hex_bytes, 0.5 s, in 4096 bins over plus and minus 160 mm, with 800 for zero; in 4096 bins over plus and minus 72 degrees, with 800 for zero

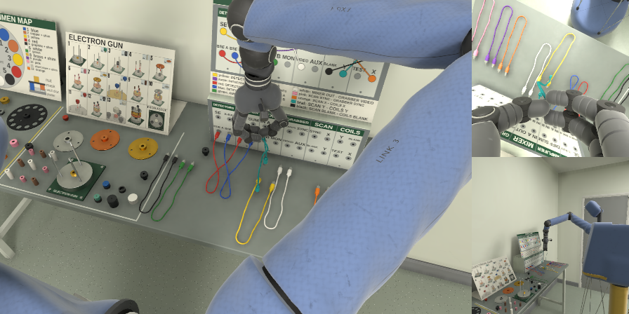R 57 718 699, 5 100 2, -99 5 -9, 0, tips 0 -13 158, 15 3 160, -15 2 160. Base. Camera 1843, 0 75 66, 100 0 0

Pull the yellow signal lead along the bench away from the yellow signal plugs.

7A17C15A1800800800FF5800800800800800800800800800800800800
